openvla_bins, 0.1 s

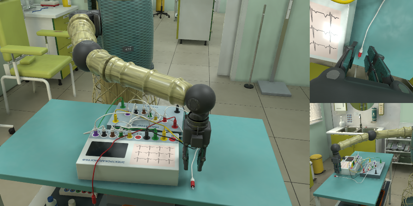R 124 190 885, -2 87 49, 99 7 -8, 30. Camera 664, 2 -88 -48

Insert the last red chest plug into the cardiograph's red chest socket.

128 128 128 128 128 128 69
